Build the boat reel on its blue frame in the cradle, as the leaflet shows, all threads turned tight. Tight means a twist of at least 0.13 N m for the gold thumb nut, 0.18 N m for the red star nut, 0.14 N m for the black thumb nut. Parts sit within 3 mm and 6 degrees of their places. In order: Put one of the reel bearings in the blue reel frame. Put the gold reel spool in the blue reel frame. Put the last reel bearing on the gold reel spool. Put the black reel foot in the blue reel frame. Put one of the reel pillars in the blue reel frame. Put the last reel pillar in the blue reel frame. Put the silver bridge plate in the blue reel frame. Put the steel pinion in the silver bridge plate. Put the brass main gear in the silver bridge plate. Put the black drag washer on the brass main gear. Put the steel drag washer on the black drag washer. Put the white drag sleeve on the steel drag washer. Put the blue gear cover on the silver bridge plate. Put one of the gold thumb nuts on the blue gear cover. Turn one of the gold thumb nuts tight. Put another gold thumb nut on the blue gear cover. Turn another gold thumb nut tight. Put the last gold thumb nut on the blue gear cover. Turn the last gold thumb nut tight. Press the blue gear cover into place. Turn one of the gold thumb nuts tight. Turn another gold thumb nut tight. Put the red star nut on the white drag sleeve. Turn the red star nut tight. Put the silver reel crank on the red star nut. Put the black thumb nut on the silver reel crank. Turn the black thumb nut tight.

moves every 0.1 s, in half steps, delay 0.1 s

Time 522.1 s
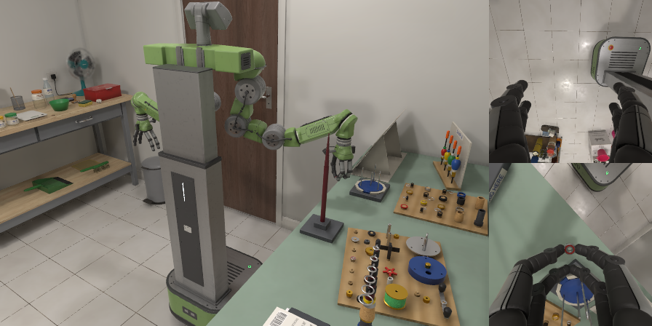C524 R598675600500600500479500598012t518485646i518514646m482504646r482493646e527634621 L358677715500600500582500443126t518574647i518426647m482426647r482574647e423639683

R514476504500502500500
R535456510500506500500
R571450519500512500500
R599460529500518500500
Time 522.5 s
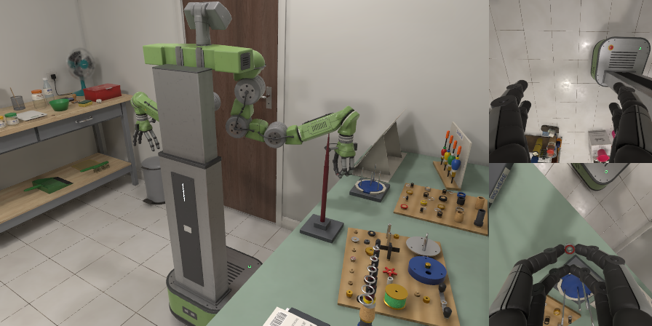C524 R601670601500600500481500598012t518485646i518514646m482504646r482493646e530631620 L358677714500600500582500443126t518574647i518426647m482426647r482574647e423639683

R619466531500522500500
R627474533500524500500
R624488535501524497500
R613506532500520496500
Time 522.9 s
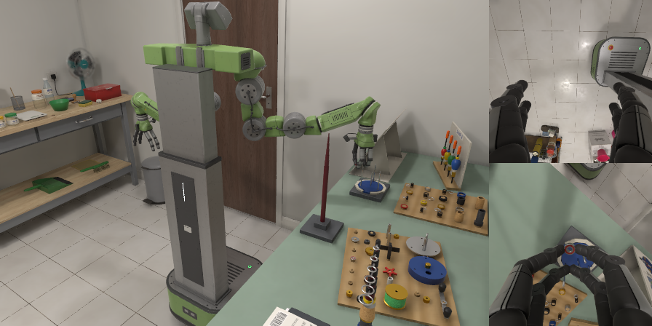C524 R627663608498600500497500600012t518485646i518514646m482504646r482493646e557617620 L358676714500600500582500443126t518574647i518426647m482426647r482574647e423639683

R583528524500516496500
R552544514500510496500
R522544506
R505532501
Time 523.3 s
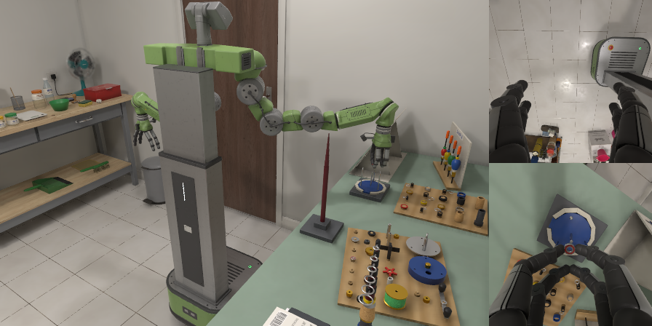C524 R643669613499600500507500600012t518485646i518514646m482504646r482493646e568616621 L358676715500600500582500443126t518574647i518426647m482426647r482574647e423639683

R497518499
hold
hold
hold
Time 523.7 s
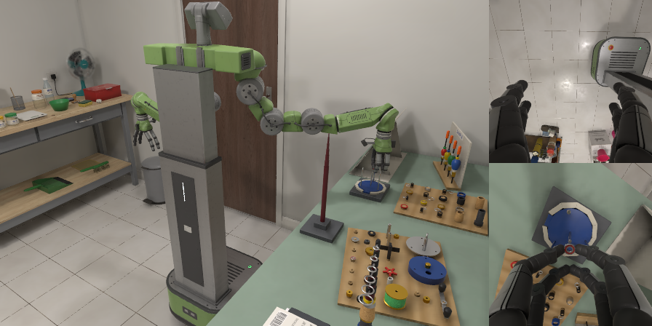C524 R644673613500600500507500600012t518485646i518514646m482504646r482493646e567618621 L358676715500600500582500443126t518574647i518426647m482426647r482574647e423639683

R489502501
R482506501
R485510502
R493510500
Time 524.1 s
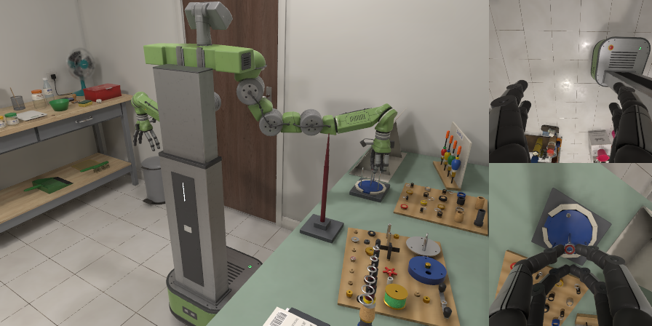C524 R642674613500600500507500600012t518485646i518514646m482504646r482493646e565619621 L358676715500600500582500443126t518574647i518426647m482426647r482574647e423639683

R497508499
hold
hold
hold
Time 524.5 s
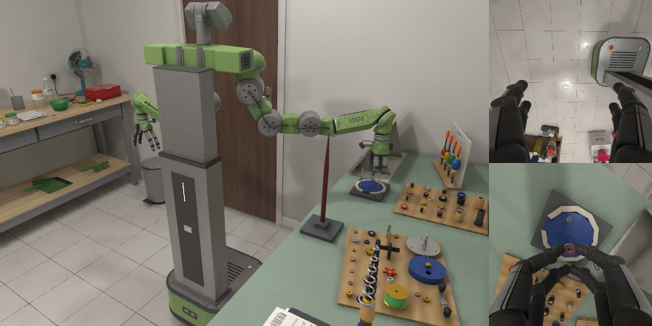C524 R642676613500600500507500600012t518485646i518514646m482504646r482493646e565620621 L358676715500600500582500443126t518574647i518426647m482426647r482574647e423639683

R497500499
R497504499t500504498i500493497m500492497r500507497
Rt500501499i500498499m500497499r500502499
Rt500499500i500501500m500501500r500499500
Rt500499500i500501500m500501500r500499500
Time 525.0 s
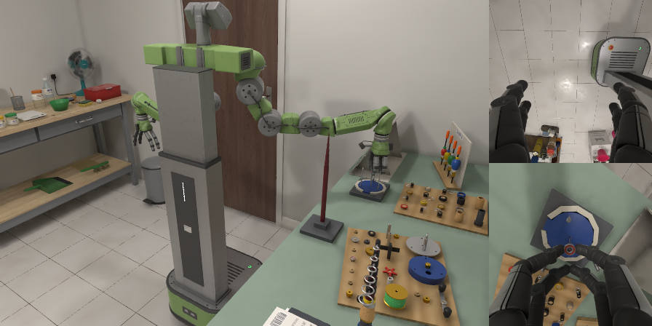C524 R641676613500600500507500600014t518484646i518514646m482505646r482492646e565621621 L358677715500600500582500443126t518574647i518426647m482426647r482574647e423639683

Rt500498500i500502500m500502499r500498499
Rt500497500i500502500m500502500r500498500
Rt500495500i500505500m500507500r500493500
Rm500512501r500491501
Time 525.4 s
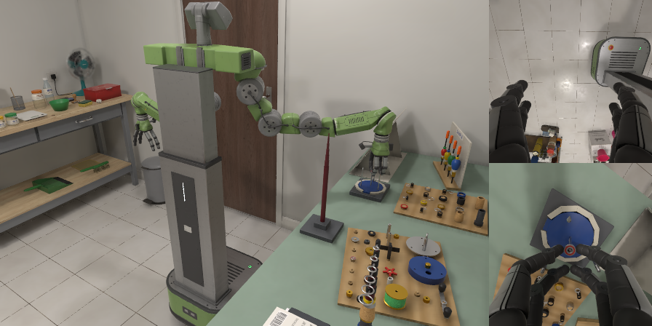C524 R642676613500600500507500600018t518482646i518516646m482507646r482490646e565621621 L358676714500600500582500443126t518574647i518426647m482426647r482574647e423639683

Rt500499500i500502500m500511500
R498498501m500508500
R498496501
R497490499r500499500
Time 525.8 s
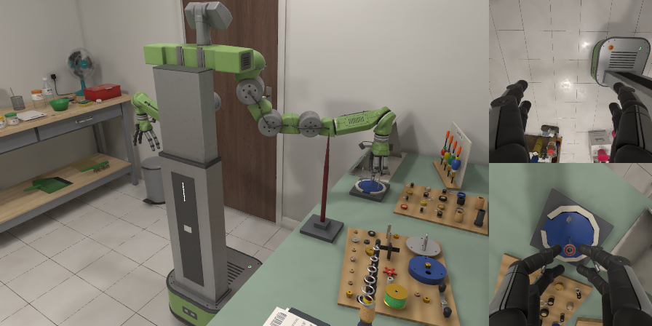C524 R642676613500600500507500600023t518480646i518519646m482518646r482482647e565621621 L358676714500600500582500443126t518574647i518426647m482426647r482574647e423639683

R497484499r500499500
R496484498
R497486499
R496492500
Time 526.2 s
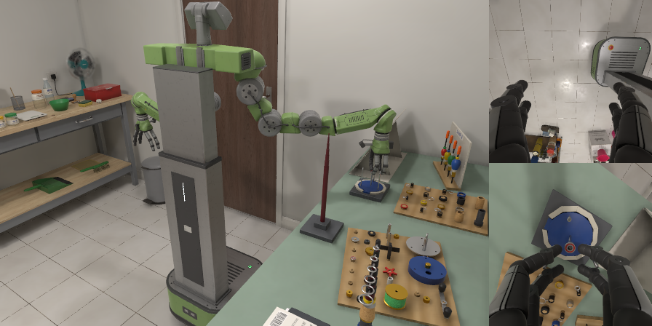C524 R641674613500600500507500600023t518480646i518519646m482519646r482481647e565620621 L358676715500600500582500443126t518574647i518426647m482426647r482574647e423639683

hold
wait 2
Rt500504501i500496501m500496501r500505500
hold
Rt500504500i500496500m500495500r500505500
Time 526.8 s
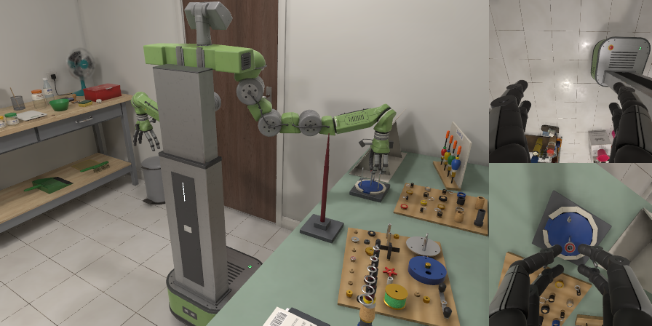C524 R641674613500600500507500600020t518482647i518518647m482518647r482482647e565620621 L358676714500600500582500443126t518574647i518426647m482426647r482574647e423639683

Rt500506500i500494500m500494500r500506500
Rt500506500i500494500m500494500r500505500
Rm500494500r500505500
R497498499t500500499i500499500m500494500r500506500
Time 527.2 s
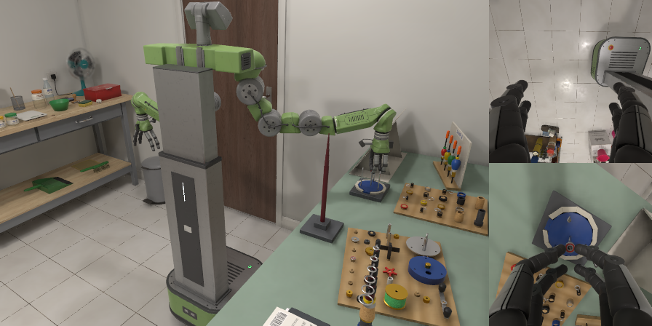C524 R641674613500600500507500600011t518487647i518514647m482512647r482488647e565620621 L358676714500600500582500443126t518574647i518426647m482426647r482574647e423639683

Rt500499499i500500499m500494499r500506500
Rm500495500r500506500
Rt500506498i500492497m500495497r500504497
Rt500509498i500488496m500492496r500507496
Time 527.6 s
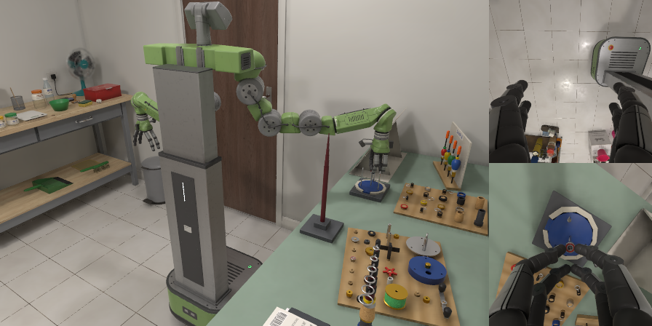C524 R641674613500600500507500600012t518486647i518514647m482507647r482493647e565619621 L358676715500600500582500443126t518574647i518426647m482426647r482574647e423639683

Ri500488496
hold
Rt500504498i500491496m500492496r500508496
Rt500505498i500490496m500491496r500509496
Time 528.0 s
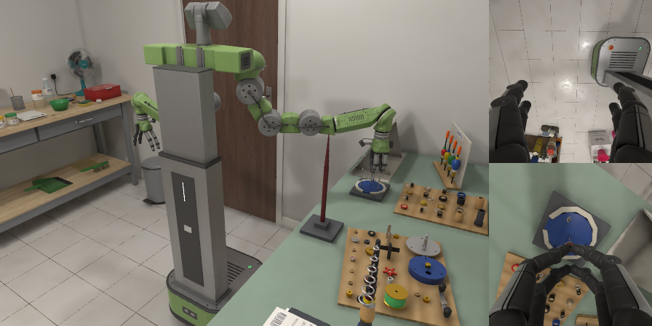C524 R641673613500600500507500600001t518492646i518509646m482506646r482494646e565619621 L358677715500600500582500443126t518574647i518426647m482426647r482574647e423639683

Rt500506497i500488495m500490495r500510495
Rt500507497m500489494r500511494
R497508499
R497522499
R497534499
R497540499
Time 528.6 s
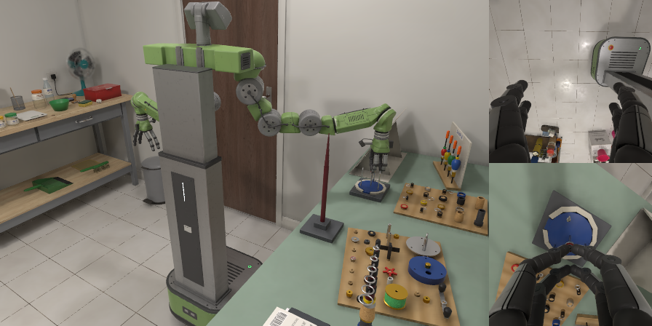C524 R641674613501600500507500600001t518492645i518509646m482505645r482494645e565620621 L358677715500600500582500443126t518574647i518426647m482426647r482574647e423639683

R497542499
hold
hold
hold
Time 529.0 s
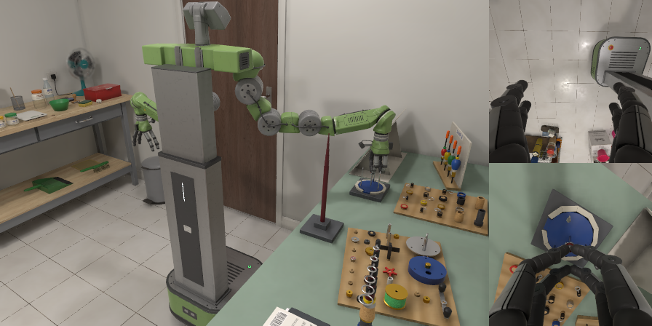C524 R641675613501600500507500600001t518492645i518509645m482505645r482494645e565620621 L357677715500600500582500443126t518574647i518426647m482426647r482574647e423639683

hold
R497544499
R497558499
R496562500
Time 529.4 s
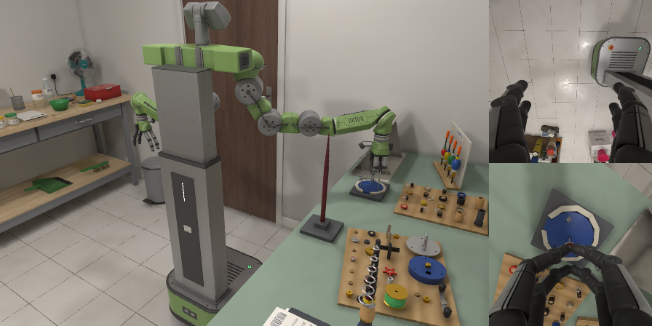C524 R642676613501600500507500600002t518492645i518510645m482505645r482494645e566620621 L357677715500600500582500443126t518574647i518426647m482426647r482574647e423639683

R496562500
R496554500
hold
hold
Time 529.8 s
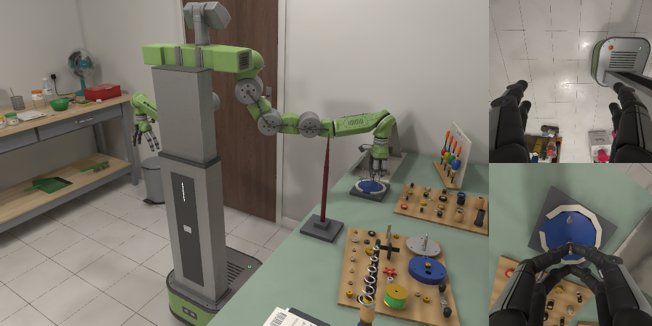C524 R642680613501600500507500600002t518492644i518510645m482505645r482494645e566622621 L357677715500600500582500443126t518574647i518426647m482426647r482574647e423639683

hold
R496556500
R497570502
R497574502
R495566503
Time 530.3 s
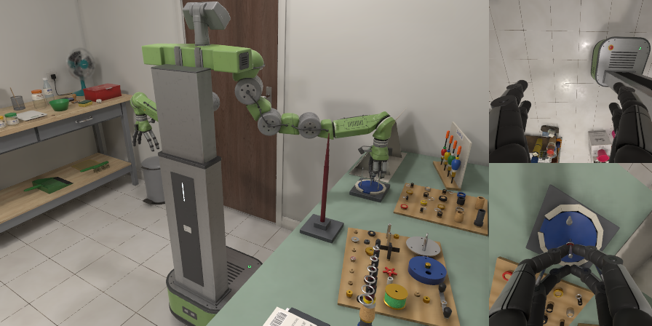C524 R642683613501600500507500600002t518492644i518510645m482505645r482494645e566623621 L357677715500600500582500443126t518574647i518426647m482426647r482574647e423639683

R494554501
hold
hold
R495556503
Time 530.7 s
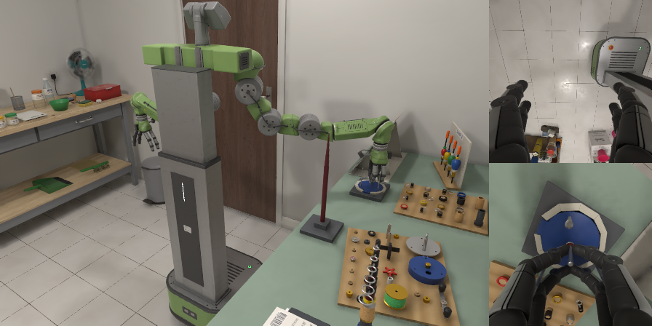C524 R642686613501600500507500600002t518492644i518510645m482505645r482494645e565625621 L357677715500600500582500443126t518574647i518426647m482426647r482574647e423639683

R495570503
R495572503
R494564501
R494556501
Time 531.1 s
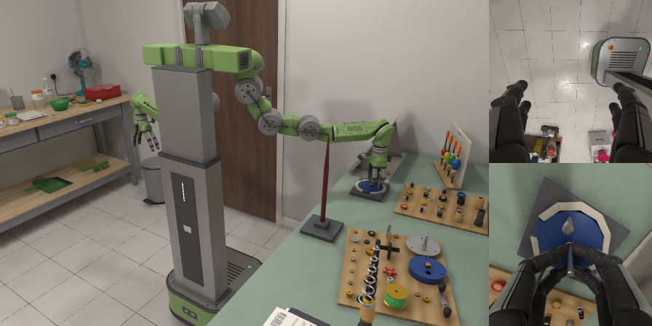C524 R642690613501600500507500600002t518492644i518510645m482505645r482494645e566626621 L357677715500600500582500443126t518574647i518426647m482426647r482574647e423639683

hold
R495558503
hold
R495552503
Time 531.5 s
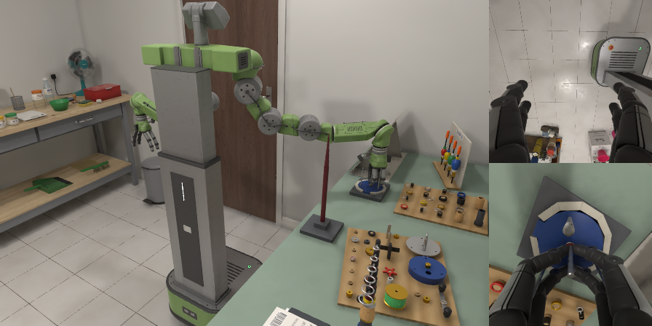C524 R642690613501600500507500600002t518492644i518511645m482505645r482494645e566626621 L357677715501600500582500443126t518574647i518426647m482426647r482574647e423639683

R495528503
R497502502t500506499r500510495
R496498500t500503499i500491497m500494497r500506497
Rt500496501i500500499m500504500r500497500
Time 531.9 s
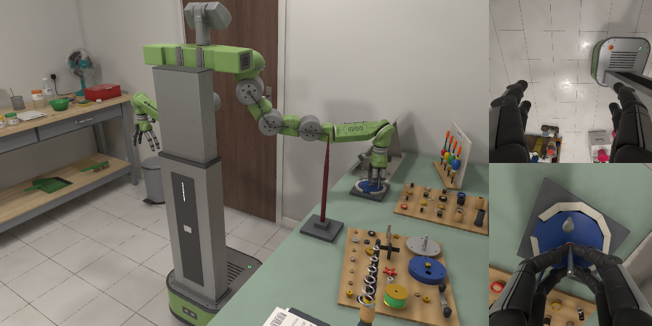C524 R642690613499600500507500600002t518492645i518510646m482505645r482494645e565626621 L358676714500600500582500443126t518574647i518426647m482426647r482574647e423639683

Rt500492501i500506500m500510501r500491501
Rt500492502i500507501m500511501r500490501
Rt500493501i500507501m500508501
R500498500500500500500t500497501i500504501
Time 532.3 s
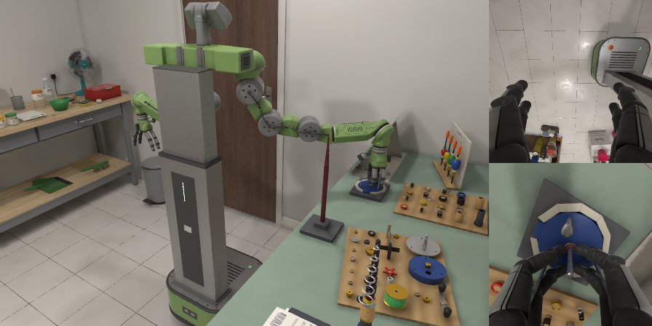C524 R641690613500600500507500600014t518484647i518515646m482514646r482486646e564626621 L358676715500600500582500443126t518574647i518426647m482426647r482574647e423639683

Rt500499500i500501500
Rt500501500
hold
hold
E492500
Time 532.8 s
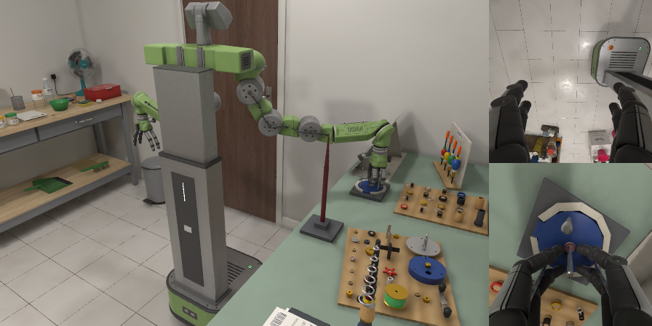C524 R641690613500600500507500600017t518483647i518517646m482516646r482483646e565626621 L358676715500600500582500443126t518574647i518426647m482426647r482574647e423639683

E468500
E435500
E405500
E391500
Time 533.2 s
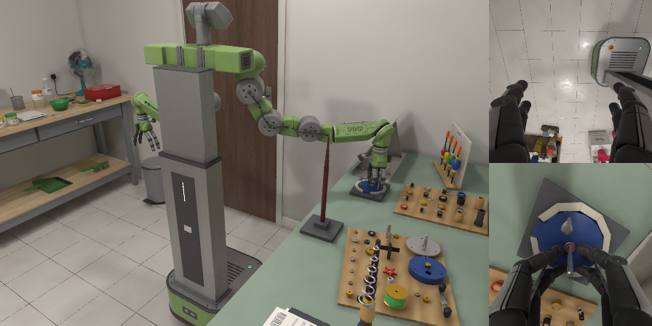C524 R641690613500600500507500600017t518483647i518517646m482516646r482483646e565626621 L358676714500600500582500443126t518574647i518426647m482426647r482574647e423639683

E397500
E422500
hold
hold
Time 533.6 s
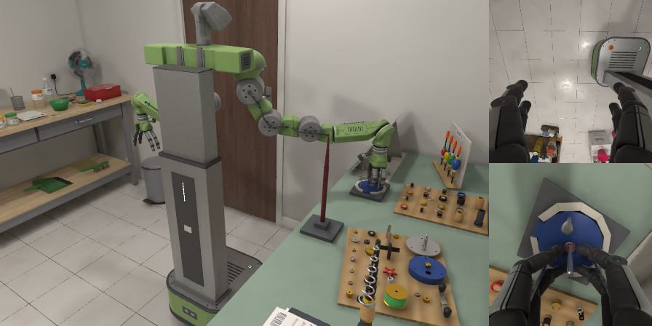C524 R641690613500600500507500600017t518483647i518517646m482516646r482483646e565626621 L358676714500600500582500443126t518574647i518426647m482426647r482574647e423639683

hold
hold
hold
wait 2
R497468501
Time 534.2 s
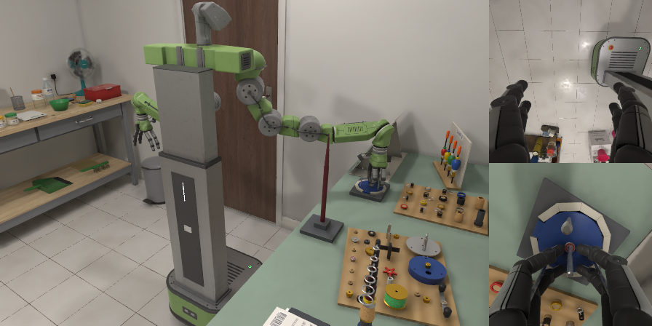C524 R641690613500600500507500600017t518483647i518517646m482516646r482483646e565626621 L358676715500600500582500443126t518574647i518426647m482426647r482574647e423639683

R497432501
R498398499
R494388499t500497500i500503500m500503500r500497500
R483404498t500492500i500508500m500509500r500492500
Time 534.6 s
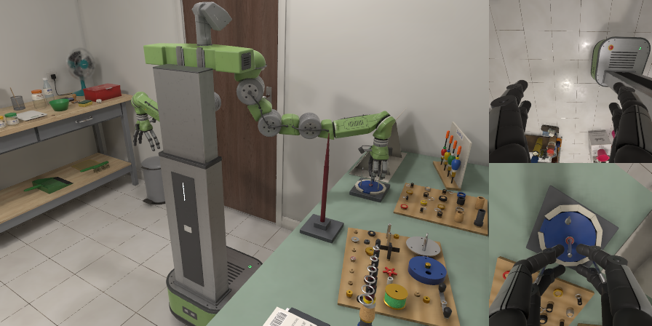C524 R641675613501600500507500600017t518483647i518517646m482516646r482483646e565618621 L358676715500600500582500443126t518574647i518426647m482426647r482574647e423639683

R463436498t500486500i500514500m500514500r500486500
R434466494501496503500t500483500i500517500m500518500r500483500
R406482492501494503500t500485500i500516500m500516500r500484500
R386492491499494502500
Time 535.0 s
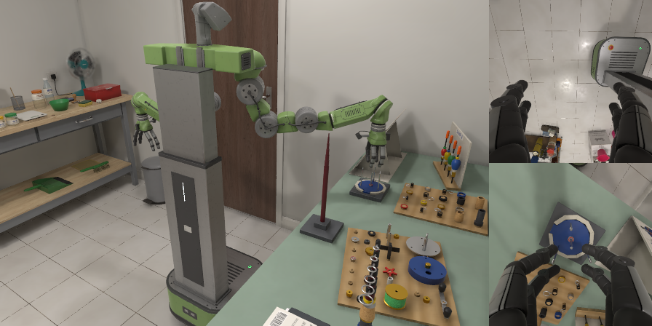C524 R632663612500600500505500600047t518468647i518531647m482531647r482469647e554618621 L358676715500600500582500443126t518574647i518426647m482426647r482574647e423639683

R380498490499492502500
R382518491501492503500e399540506 Le500498500
R393538492501494503500
R419556494501496503500
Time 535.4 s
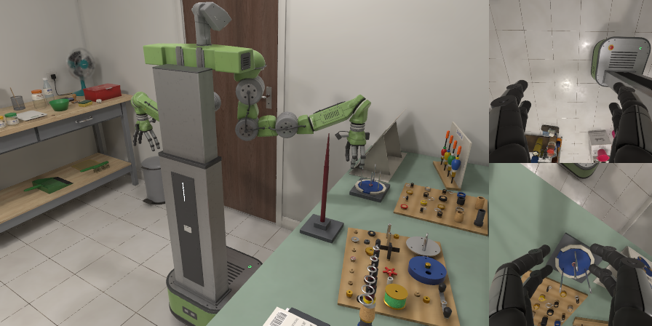C524 R611664611501600500501500600061t518462647i518538646m482538646r482462646e538623622 L358676715500600500582500443126t518574647i518426647m482426647r482574647e423639683

R449558495
R475542497
hold
R497504501
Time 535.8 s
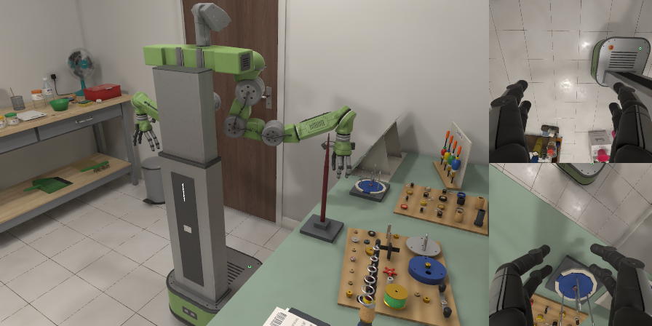C524 R599674610501600500499500600061t518462647i518539646m482539646r482461646e526631623 L358677714500600500582500443126t518574647i518426647m482426647r482574647e423638683

hold
B499501499
R498498499 B495506491
B486515477
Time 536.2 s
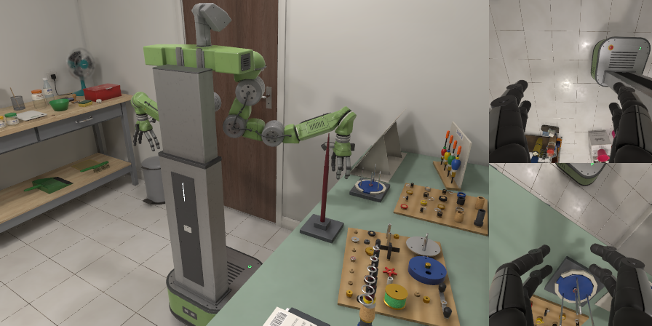C524 R599674610500600500499500600061t518462647i518539646m482539646r482461646e526631623 L358676715500600500582500443126t518574647i518426647m482426647r482574647e423638683

B476526460
B468536447
B462543437
B459547430
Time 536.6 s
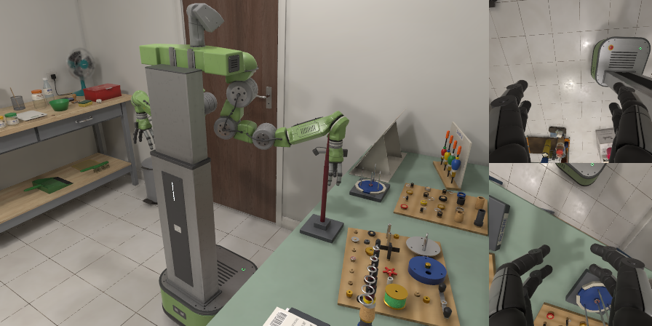C524 R584675593500600500509500600061t518462647i518539646m482539646r482461646e511631614 L354676722499600500576500435126t518574647i518426647m482426647r482574647e415638684

B459547429
B462545433
B466540441
B473532452
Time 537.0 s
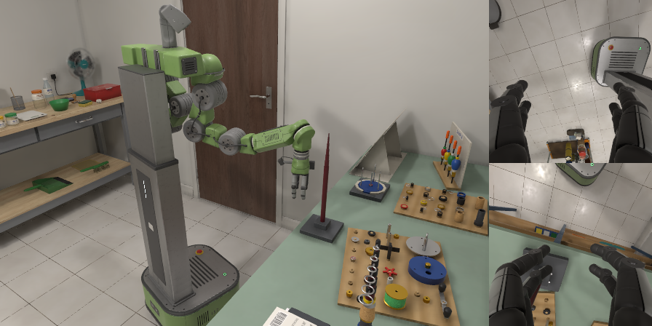C524 R544674565501600500529500596061t518461647i518539646m482539646r482461646e479631601 L345677737500600500561500421126t518574647i518426647m482426647r482574647e399638688

B481521467
B491509484
B499498495
B506487496
